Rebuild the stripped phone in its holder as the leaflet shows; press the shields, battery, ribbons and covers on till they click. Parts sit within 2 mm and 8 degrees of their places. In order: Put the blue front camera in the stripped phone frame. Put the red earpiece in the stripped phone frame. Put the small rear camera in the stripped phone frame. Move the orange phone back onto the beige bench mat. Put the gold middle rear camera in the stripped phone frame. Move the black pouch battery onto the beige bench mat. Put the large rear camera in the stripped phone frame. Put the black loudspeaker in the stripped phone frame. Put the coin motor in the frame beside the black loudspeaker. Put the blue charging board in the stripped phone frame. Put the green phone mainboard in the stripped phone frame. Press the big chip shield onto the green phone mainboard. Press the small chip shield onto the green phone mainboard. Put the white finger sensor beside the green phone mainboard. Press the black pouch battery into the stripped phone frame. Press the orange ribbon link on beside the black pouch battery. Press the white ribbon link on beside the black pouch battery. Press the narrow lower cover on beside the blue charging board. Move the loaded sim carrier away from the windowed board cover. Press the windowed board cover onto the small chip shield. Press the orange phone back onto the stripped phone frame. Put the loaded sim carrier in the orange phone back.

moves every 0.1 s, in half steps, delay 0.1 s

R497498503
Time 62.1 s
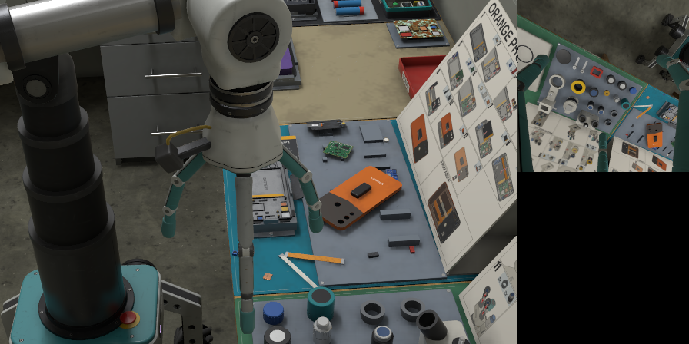C538 R499665424500600500495500600175t500404700i583548700m417548700e407599419

B498505500
B491516500
B484530500
B480540500
B480540499
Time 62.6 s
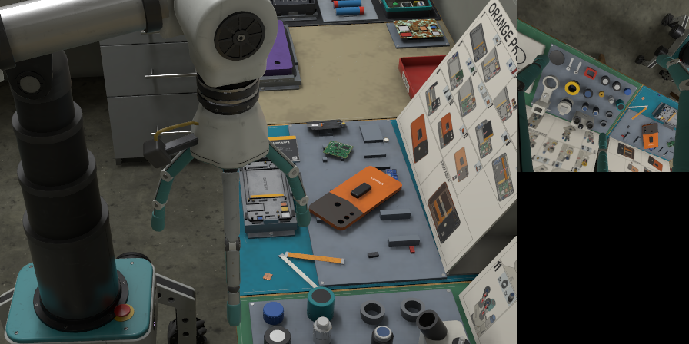C538 R494666431500600501496499600175t500404700i583548700m417548700e403599425

B484531499
B492515500
hold
hold
hold
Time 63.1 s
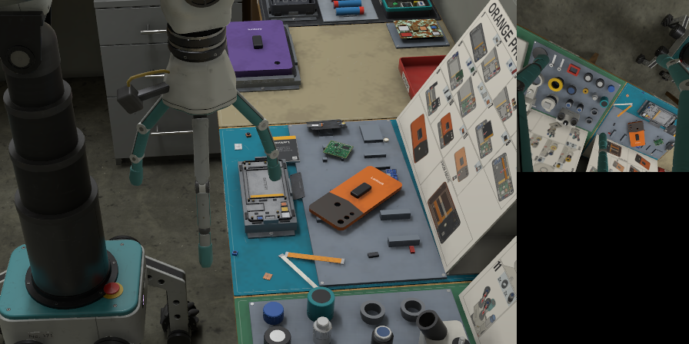C538 R487664445500600499496501600175t500404700i583548700m417548700e396599439

hold
hold
hold
R498494511 B500500500
R503502508500502500500
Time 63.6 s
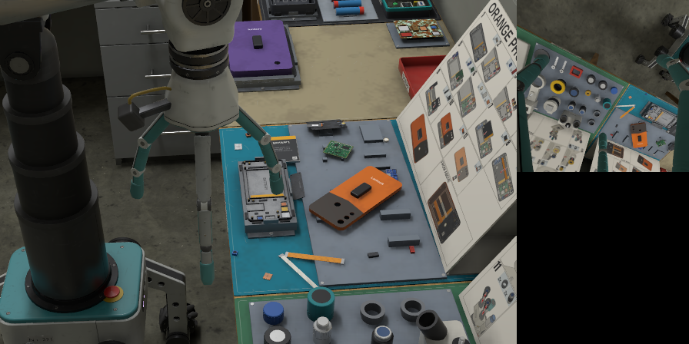C538 R488665443500600500496500600175t500404700i583548700m417548700e396599437

R514518512502504501500
R529536525502508501500
R546552545502512501500e556532490
R560568565503516503500e573542489
R573582584503518503500e593552490
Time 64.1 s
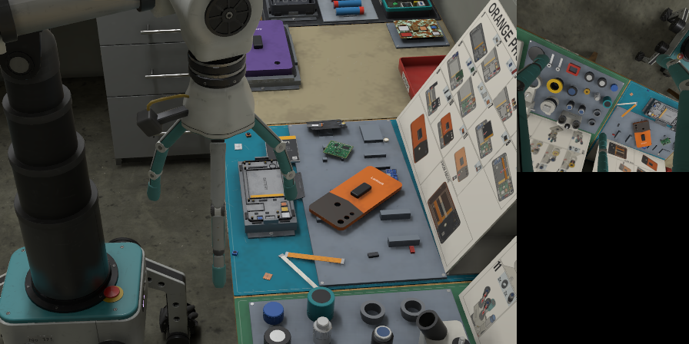C538 R493672447499600501500499600175t500404700i583548700m417548700e401601436

R581594602502520504500e605554495
R584602623500522503500
R583606640500522503500
R578606654499522502500e633558520
R570604666498522499500e634554531
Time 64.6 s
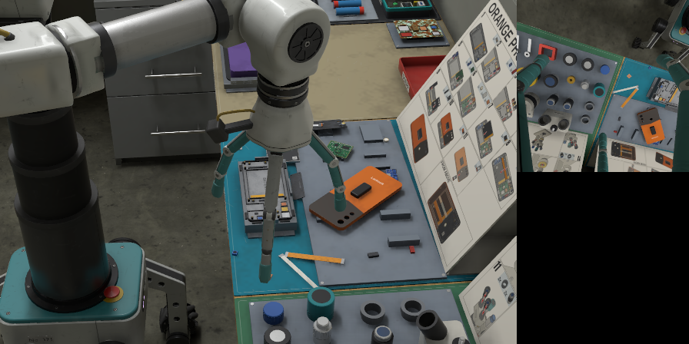C538 R509692469496600502515498599175t500404700i583548700m417548700e423613436

R562596673497520497500e630546539
R550588675497518497500e624546546
R538578670498516496500e620538554
R526570660498514496500e606534555
R515558645498512496500e593528554
